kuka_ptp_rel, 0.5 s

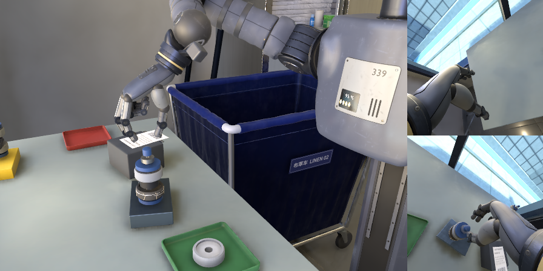R joints 125 46 -117 119 73 -75 89, 525 -191 195, 0 0 -100, 97 -25 0, 33, tips 15 23 124, 24 71 125, 6 71 125, -10 40 66, -21 39 59. L joints 41 63 -5 122 67 -103 31, 466 362 229, 0 0 -100, -100 0 0, 96, tips 15 12 123, 21 -106 124, 4 -106 125, -13 -107 122, -28 -104 102. Torso joints 633. Base. Camera 764 430 465, -48 -79 -39, -85 52 -1

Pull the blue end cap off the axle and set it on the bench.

R: PTP_REL {A1 -1.70, A2 -2.84, A3 -0.58, A4 -0.68, A5 -0.79, A6 -3.79, A7 8.37}
R: GRIP(34.8)
R: SET_thumb({thumb_x 0.0, thumb_y -0.8, thumb_z -0.5})
R: SET_index({index_x 0.0, index_y 0.9, index_z -0.5})
R: SET_middle({middle_x -0.2, middle_y 0.9, middle_z -0.5})
L: PTP_REL {A1 -0.10, A2 0.01, A3 0.05, A4 -0.02, A5 -0.01, A6 0.06, A7 -0.03}
